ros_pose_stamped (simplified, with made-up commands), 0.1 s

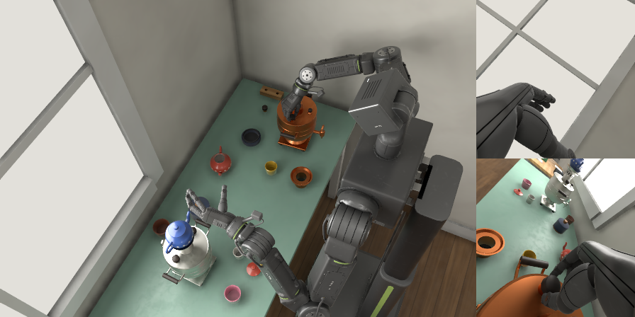R 461 -332 230, -1 1 -100, 44 90 0, 13, tips 11 21 104, 14 54 106, 5 38 58, -8 35 52, -18 33 46. L 454 277 639, 68 -73 2, -70 -65 -30, 81, tips 13 10 103, 18 -89 104, 3 -90 105, -11 -90 102, -24 -88 86. Base. Camera 15 737 1748, 31 -44 -84, -89 -45 -9
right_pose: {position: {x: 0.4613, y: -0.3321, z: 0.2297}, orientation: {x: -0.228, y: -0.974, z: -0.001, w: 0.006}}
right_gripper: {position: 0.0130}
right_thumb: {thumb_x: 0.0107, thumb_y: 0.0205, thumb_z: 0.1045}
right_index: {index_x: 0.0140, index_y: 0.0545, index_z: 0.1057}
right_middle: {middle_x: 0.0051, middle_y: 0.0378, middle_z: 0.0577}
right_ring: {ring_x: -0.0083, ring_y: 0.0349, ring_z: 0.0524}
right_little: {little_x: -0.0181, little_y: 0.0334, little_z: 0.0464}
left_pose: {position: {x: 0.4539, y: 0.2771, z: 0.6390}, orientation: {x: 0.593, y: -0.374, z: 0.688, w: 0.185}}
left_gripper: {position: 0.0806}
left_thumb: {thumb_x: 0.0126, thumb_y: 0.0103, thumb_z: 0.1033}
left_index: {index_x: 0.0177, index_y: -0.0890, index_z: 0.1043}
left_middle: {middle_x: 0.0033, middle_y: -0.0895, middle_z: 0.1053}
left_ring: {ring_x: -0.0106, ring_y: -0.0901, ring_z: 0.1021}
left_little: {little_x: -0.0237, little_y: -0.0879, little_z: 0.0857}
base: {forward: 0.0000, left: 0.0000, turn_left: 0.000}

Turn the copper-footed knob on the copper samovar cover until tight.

right_pose: {position: {x: 0.4608, y: -0.3326, z: 0.2298}, orientation: {x: -0.228, y: -0.974, z: -0.001, w: 0.006}}
right_gripper: {position: 0.0187}
right_thumb: {thumb_x: 0.0117, thumb_y: 0.0155, thumb_z: 0.1045}
right_index: {index_x: 0.0120, index_y: 0.0595, index_z: 0.1057}
right_middle: {middle_x: 0.0050, middle_y: 0.0378, middle_z: 0.0568}
right_ring: {ring_x: -0.0083, ring_y: 0.0349, ring_z: 0.0526}
right_little: {little_x: -0.0179, little_y: 0.0334, little_z: 0.0464}
left_pose: {position: {x: 0.4534, y: 0.2770, z: 0.6391}, orientation: {x: 0.593, y: -0.374, z: 0.688, w: 0.185}}
